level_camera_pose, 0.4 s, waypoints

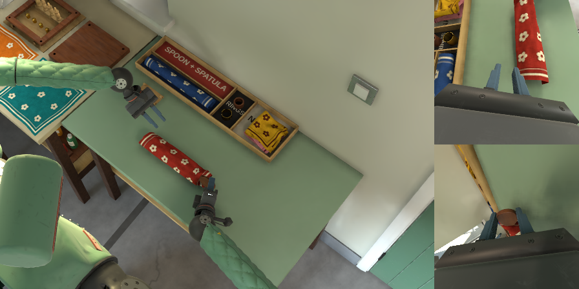R -19 1769 778, 11 43 90, -24 89 -39, 39. L -206 1732 1016, 59 71 -38, -74 30 -60, 25. Base. Camera 1809, 0 88 47, 100 0 0
R495942444511543590476589461039 L448933504559571462426530440025 B500500500

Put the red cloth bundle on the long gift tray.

R496942444513542590476589461030 L449928503552577463415540464032
